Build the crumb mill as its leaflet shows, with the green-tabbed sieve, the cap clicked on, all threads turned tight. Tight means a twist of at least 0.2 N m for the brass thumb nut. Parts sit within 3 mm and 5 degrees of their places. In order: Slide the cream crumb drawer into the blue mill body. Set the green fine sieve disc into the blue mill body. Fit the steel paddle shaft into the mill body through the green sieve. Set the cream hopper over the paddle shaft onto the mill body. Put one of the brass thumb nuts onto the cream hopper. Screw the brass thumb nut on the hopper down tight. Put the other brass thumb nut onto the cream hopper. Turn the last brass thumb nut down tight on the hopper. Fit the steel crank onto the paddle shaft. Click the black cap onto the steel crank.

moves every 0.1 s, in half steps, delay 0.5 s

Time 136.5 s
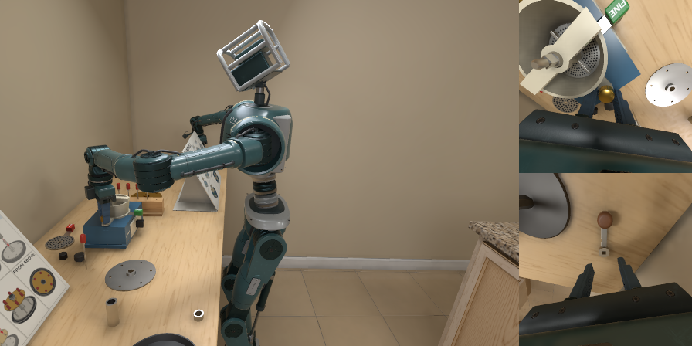C519 R421637703514598511436500577044e472561655 L382627467499600500567500426030e439563419

L500498500500392500500
L500500498500388500500e501496498
L500500500500388500500
L500500500500388500500
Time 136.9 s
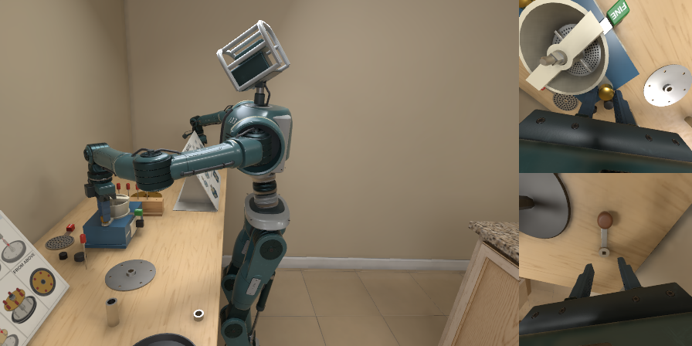C519 R421637703514598511436500577044e472561655 L382624467500600500577500436030e439562419

L500500500500388500500
L500502500500388500500
L500500500500386500500
L500500500500388500500
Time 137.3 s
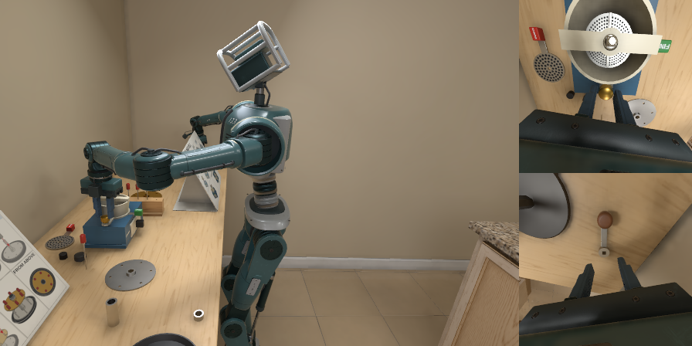C519 R421637703514598511436500577044e472562656 L382624467500600500599500511030e439562419

L500500500500388500500
L500500500500388500500
L500500500500388500500
L500500500500388500500
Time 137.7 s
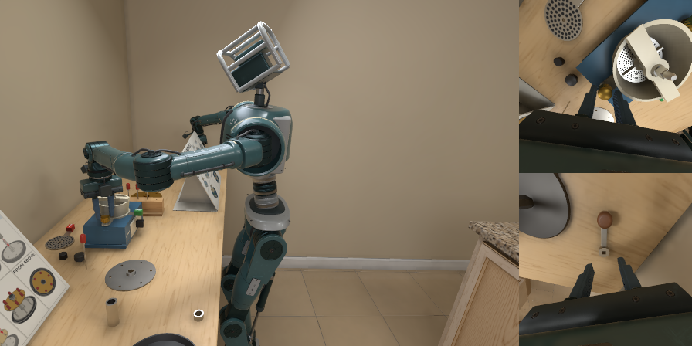C519 R421637703514598511436500577044e472562656 L382624467500600500559500581030e439563419

L500500502500388500500
L498500500500388500500
L500500500500388500500e500498500
L500500502500388500500
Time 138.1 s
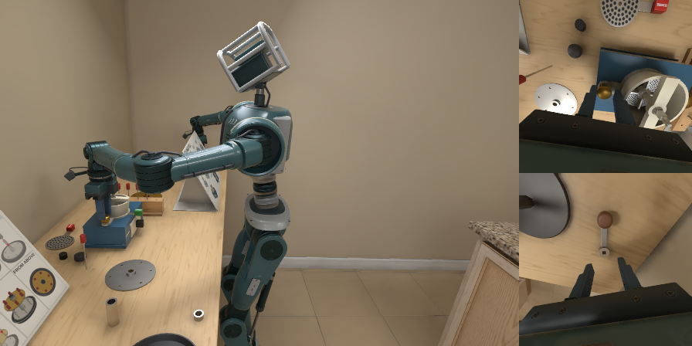C519 R420637703514598511436500577044e472562656 L382624467500600500471500596030e439564419

L500500500500388500500
L500500500500386500500
L500500500500388500500
L500502500502396500500
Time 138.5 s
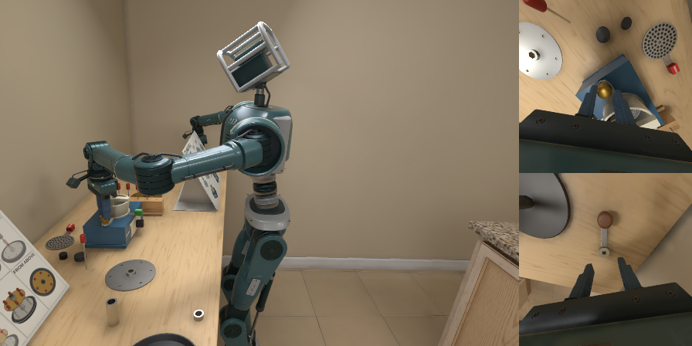C519 R420637703514598511436500577044e472562656 L382624467500600500410500543030e440565419

L500514500502434500500
L500522498
L500518500500496498500
hold
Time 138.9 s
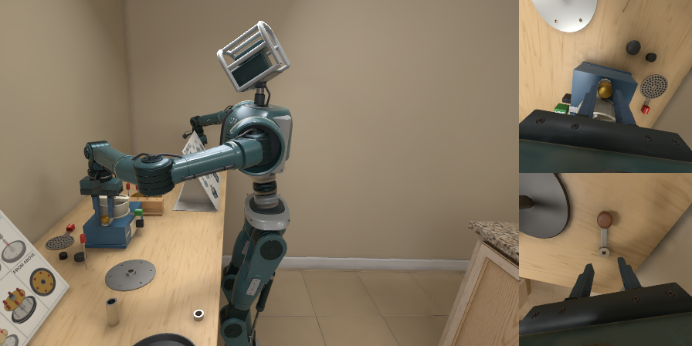C519 R420637703514598511436500577044e472562656 L382624467499600500407499463030e440565419

hold
hold
L500500500500500502470
hold
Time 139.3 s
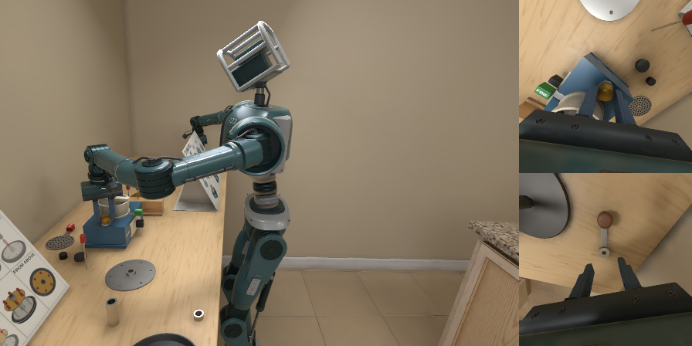C519 R420637703514598511436500577044e472562656 L382627467500600501416500445030e440567419

hold
hold
L500500500500526500500
L500500500500570500500
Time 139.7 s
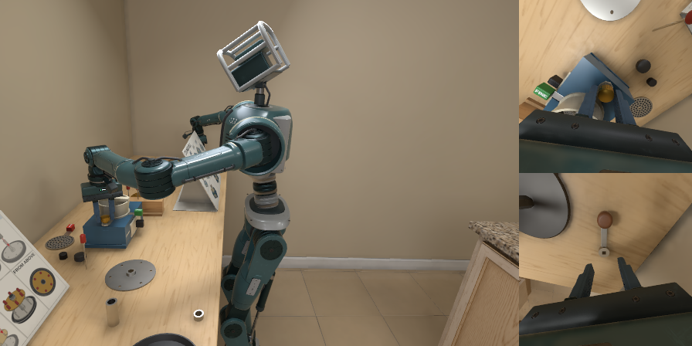C519 R420637703514598511436500577044e472562656 L382628467500600501416500445025e440568419

L500500500498600500500
L500500500498610500500
L498500499500610500500e498488500
L498500499500612500500
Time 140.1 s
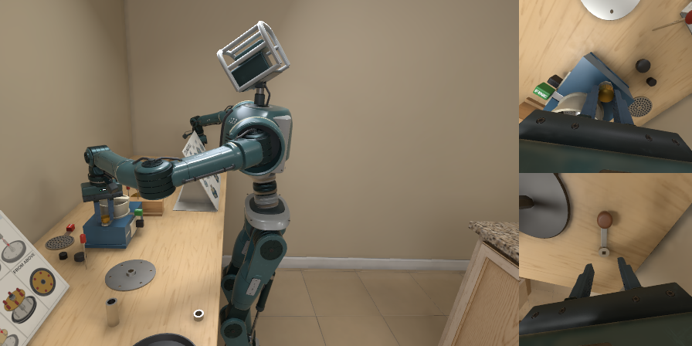C519 R421637703514598511436500577044e472562656 L382628467500600501413500451025e440568419

L498500499500612500500
L496500499500612502500
L496500499500614502500
L494500500500614502500
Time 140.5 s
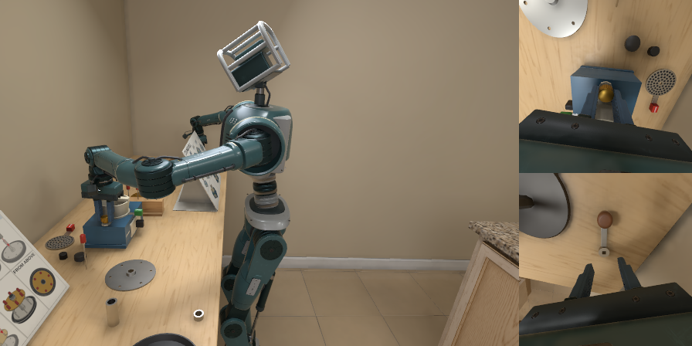C519 R421637703514598511436500577044e472562656 L382628467500600501403500526025e440566419

L494500501499616502500
L495500503499616504500
L495500503501614504500
L495500503503612503500e500488498
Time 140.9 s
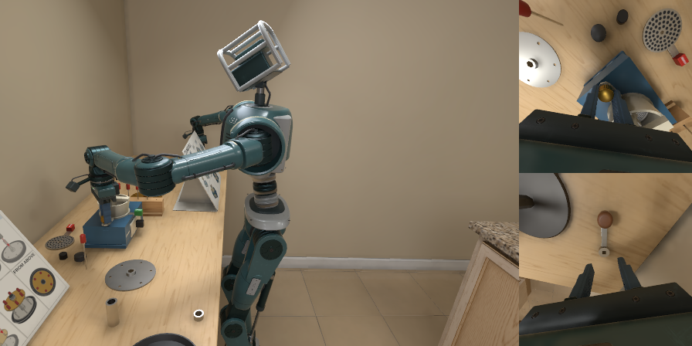C519 R421637703514598511436500577044e472562655 L383628467501600501453500588025e440565419

L495500503501614504500
L497500505500614502500
L497500505502614501500
L497500505502614501500
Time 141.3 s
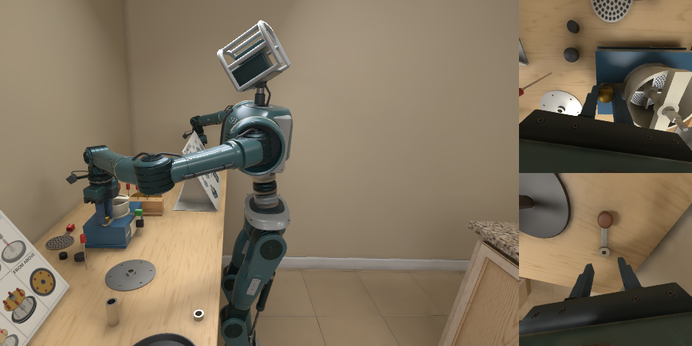C519 R421637703514598511436500577044e472562655 L382628466502600500533499594025e439565419

L497500505502612501500
L497500505502612501500
L497500505502614500500
L497500505502612500500
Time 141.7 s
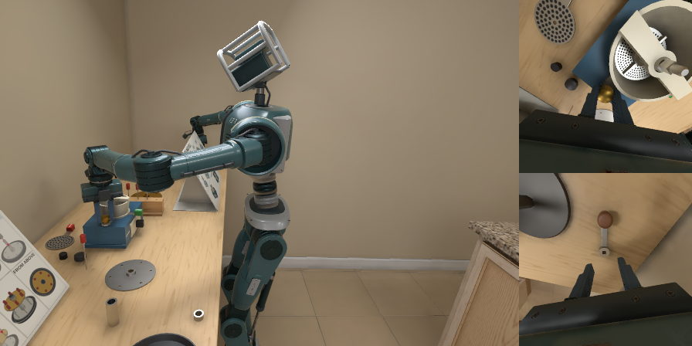C519 R421637703514598511436500577044e472562656 L382628466501600499592499538025e439563419

L499500504502588500510
L499500504502544500505
hold
hold
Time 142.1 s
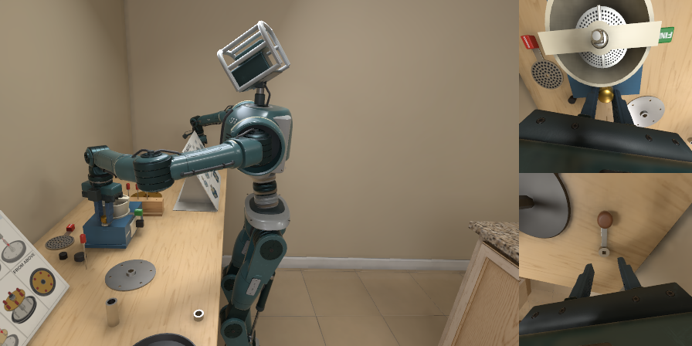C519 R421637703514598511436500577044e472562656 L382628466500600499586499448025e439563419

L501494504
L500482502
L500478502500476500500
L501484504500432500500e498486500
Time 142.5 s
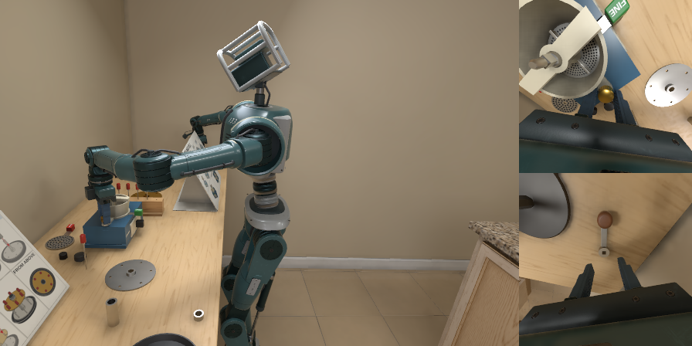C519 R421637703514598511436500577044e472562656 L382628467500600499567500426030e439563419

L500496502500398500500e500496500
L500500500500388500500
L500500498500388500500
L500500500500388500500
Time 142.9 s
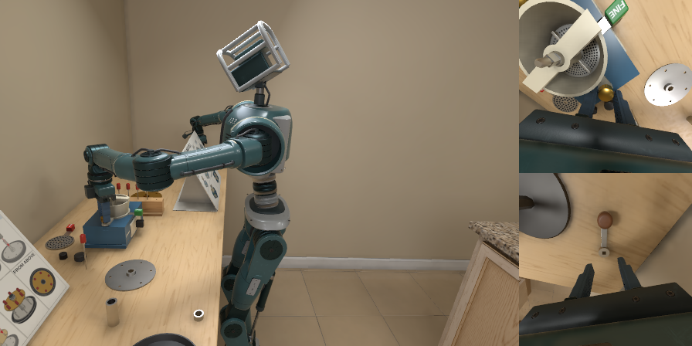C519 R420637703514598511436500577044e472562656 L382625467500600500572500430030e439562419

L500500500500386500500
L500500500500386500500
L500500500500388500500
L500500500500388500500
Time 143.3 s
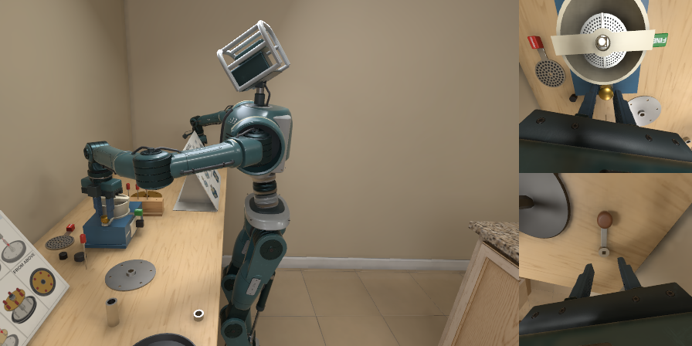C519 R420637703514598511436500577044e472562656 L382624467500600500600500500030e439562419

L500500500500388500500e498494500
L500500500500390500500
L498500500500388500500
L500500500500388498500
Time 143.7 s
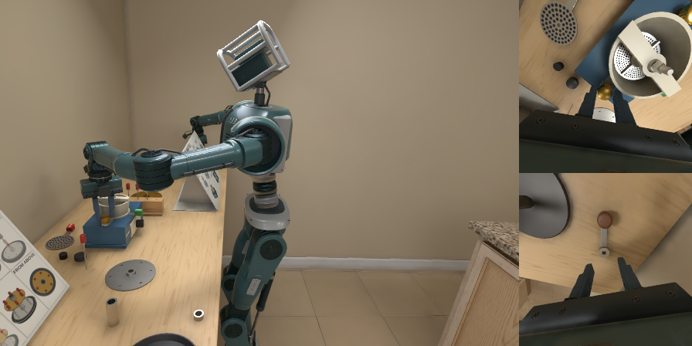C519 R420637703514598511436500577044e472562655 L382624467500600500567500574030e439563419

L500500500500388498500
L500500502500388500500
L500500500498388500500
L500500502500388500500
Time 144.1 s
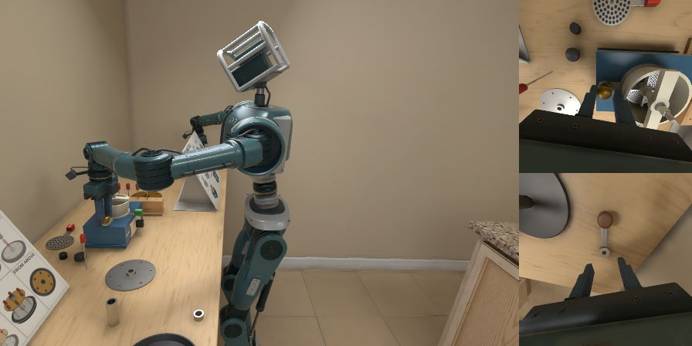C519 R421637703514598511436500577044e472562656 L382624467500600501491499600030e439562419

L500500502500386500500
L500502500500386500500
L500500498500390500500
L500500500500388500500
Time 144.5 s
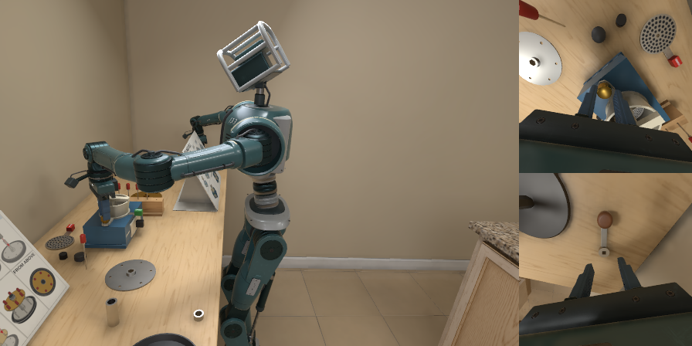C519 R420637703514598511436500577044e472562656 L382624467500600500421500561030e439563419

L500506500500414500500
L500520500500456500500
L500522500
hold
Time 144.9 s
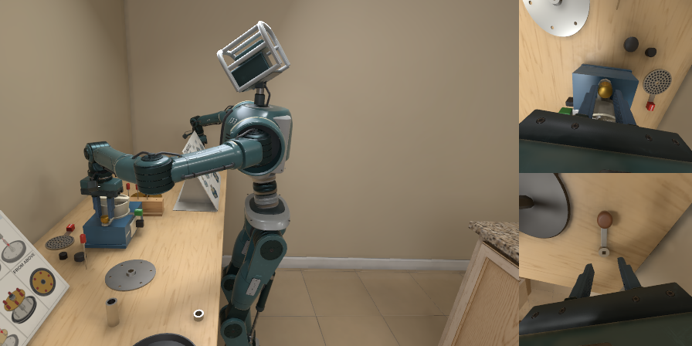C519 R421637703514598511436500577044e472562656 L382625467500600500402500482030e440565419

hold
hold
L500500500500500500470
hold
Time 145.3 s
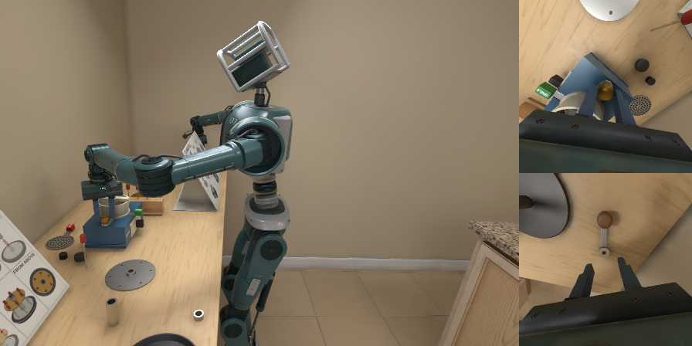C519 R420637703514598511436500577044e472562656 L382628467499600500416500445030e440567419

hold
hold
L500500500500524500500
L500500500500568500500
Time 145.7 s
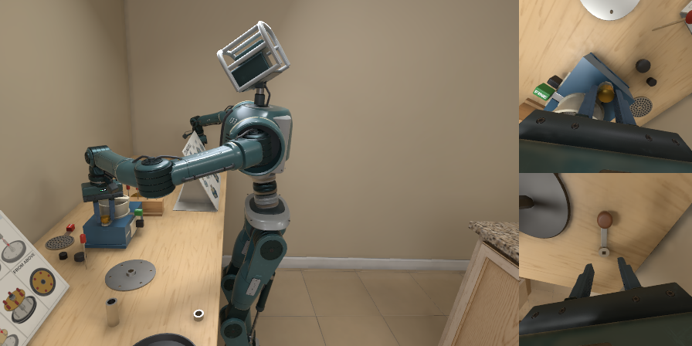C519 R420637703514598511436500577044e472562656 L382628467499600500416500445025e440567419

L500500500500602500500
L500500500500612500500
L498500499500612500500e498488500
L498500499500610500500
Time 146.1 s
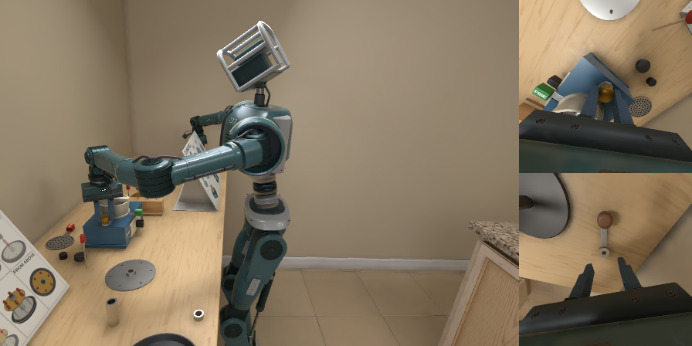C519 R420637703514598511436500577044e472562656 L382628467499600500413499451025e440567419

L498500499500612500500
L496500499500612500500
L496500499500612500500
L494500501500612502500
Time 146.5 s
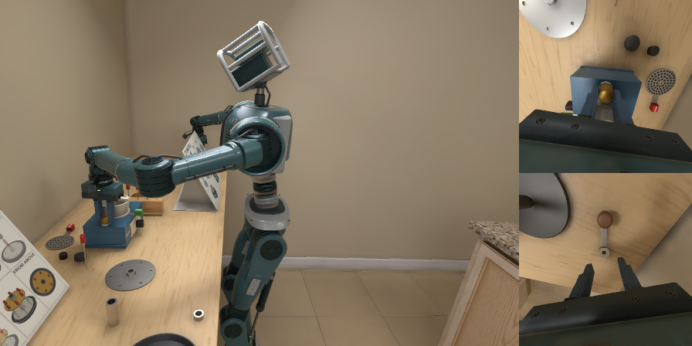C519 R421637703514598511436500577044e472562656 L382628467500600501404500526025e440565419

L494500501499614504500
L497500503499616504500
L497500503501614504500
L497500503500614502500e498490500
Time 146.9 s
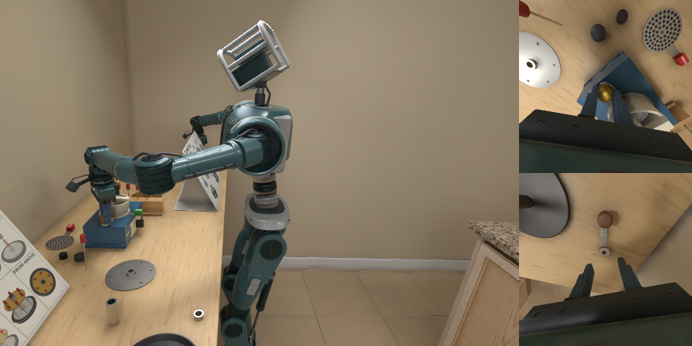C519 R421637703514598511436500577044e472562655 L383628467502600501453500588025e439565419

L497500503500616502500
L497500505500612502500
L497500505502612501500
L497502505502612501500
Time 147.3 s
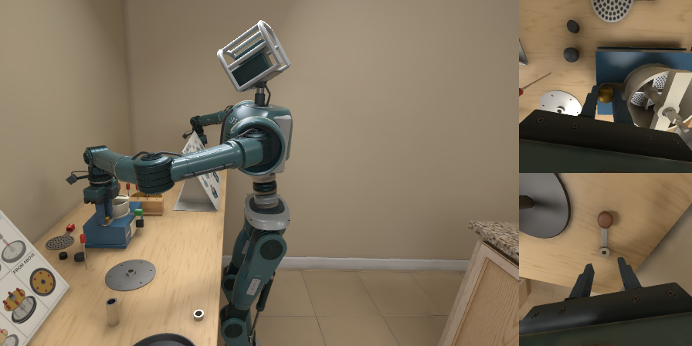C519 R420637703514598511436500577044e472562655 L382628466502600500533499594025e439564419

L497502505502614501500
L497502505502612501500
L497502505502612500500
L497502505502614500500e500494500
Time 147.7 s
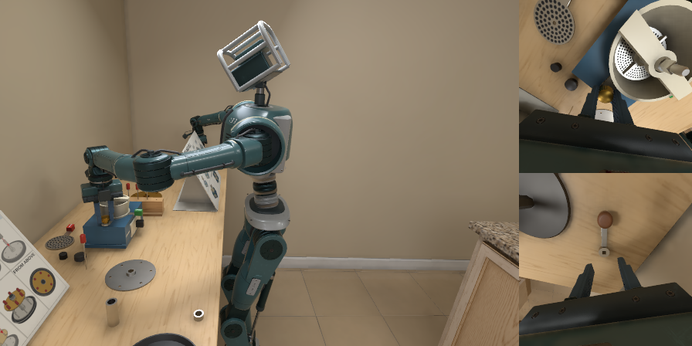C519 R421637703514598511436500577044e472562656 L382628466501600499592500539025e439563419

L499502504502588500510
L499502504502544500505
hold
hold
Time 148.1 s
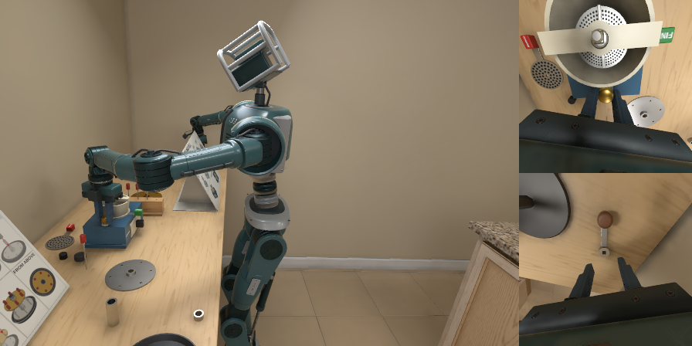C519 R421637703514598511436500577044e472562656 L382628466500600499591499458025e439563419

L501494504
L500482502
L500476502500476500500
L501484504500432500500
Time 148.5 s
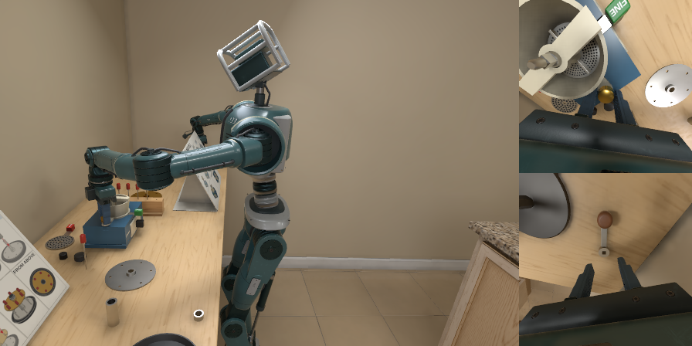C519 R421637703514598511436500577044e472561656 L382628467500600499567500426030e439562419

L500496502500400500500
L500500498500390500500
L500500498500388500500
L500500500500388500500
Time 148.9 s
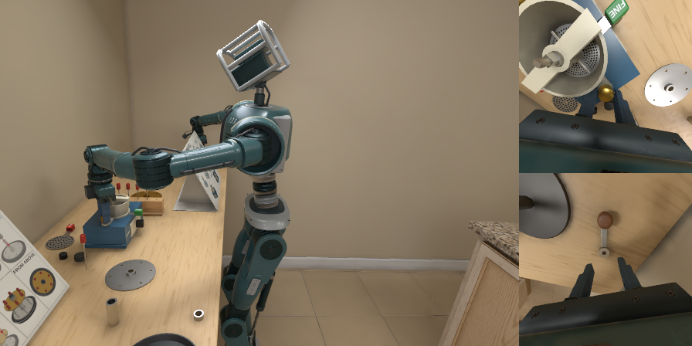C519 R420637703514598511436500577044e472561655 L382625467500600500572500430030e439561419

L500502500500388500500e500498500
L500500500500388500500
L500500500500388500500
L500500500500388500500
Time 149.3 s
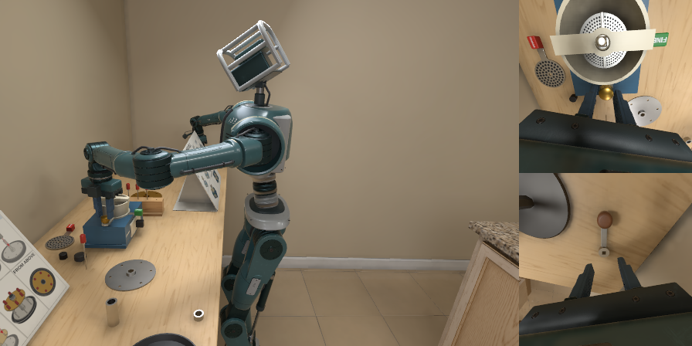C519 R420637703514598511436500577044e472561656 L382625467500600500600500501030e439561419

L500500500500388500500
L500500500500386500500
L500500500500388500500
L500500500500388500500
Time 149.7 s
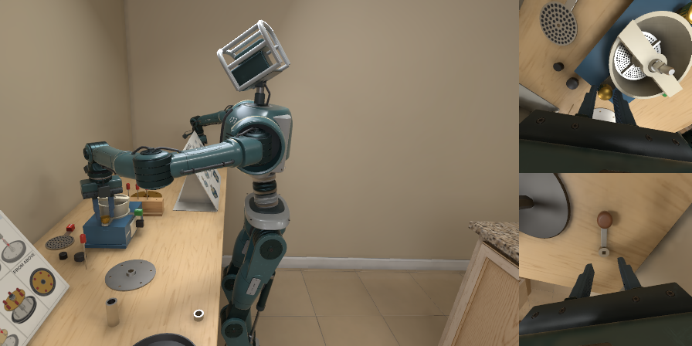C519 R421637703514598511436500577044e472561655 L382625467500600500567500574030e439561419

L500500500500388500500
L500500500500388500500e498496500
L500500500500390498500
L500500500500390498500
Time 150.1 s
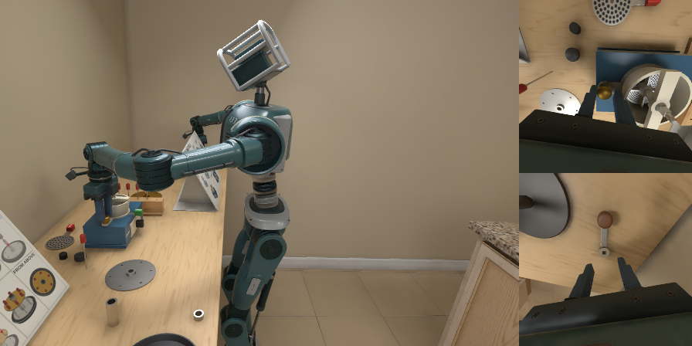C519 R421637703514598511436500577044e472561655 L382625467500600501491500600030e439563419

L500500500500388500500
L500500500500388500500
L500500500500388500500
L500500500500388500500
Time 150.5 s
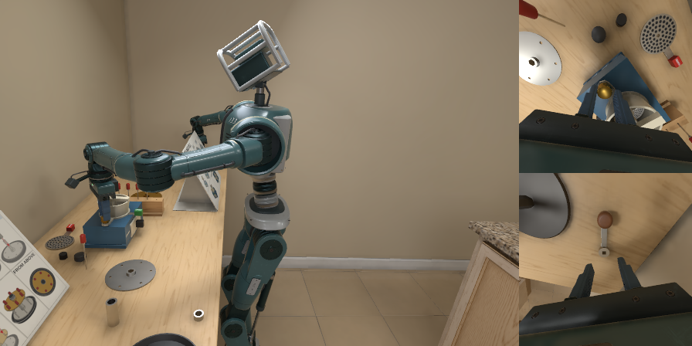C519 R421637703514598511436500577044e472562656 L382625467500600501421500561030e439563419

L500508500500414500500
L500520500500456500500
L498520500
L500510500
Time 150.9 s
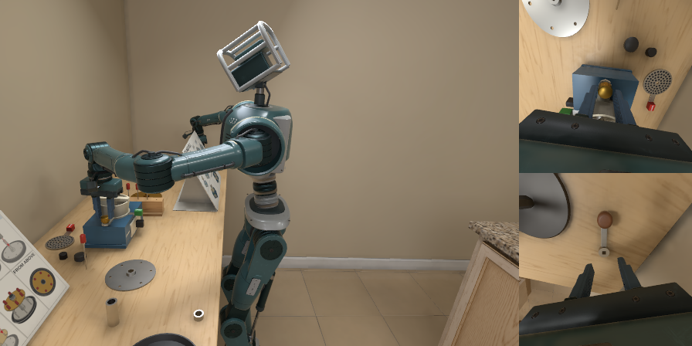C519 R421637703514598511436500577044e472562656 L382625467499600501404500473030e440564419

hold
hold
hold
L500502500500500498470
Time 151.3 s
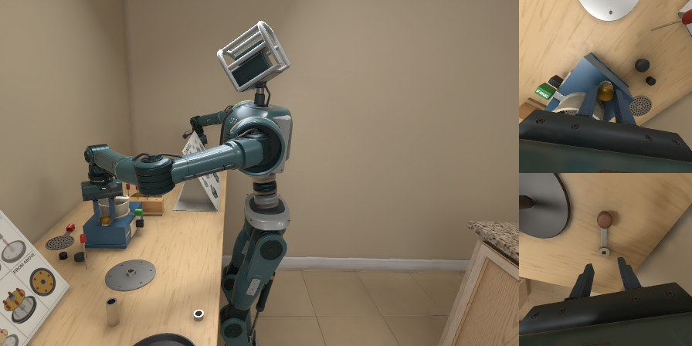C519 R421637703514598511436500577044e472562656 L382628467499600500416500446030e440565419

hold
hold
hold
L500500500500526500500
L500500500500570500500
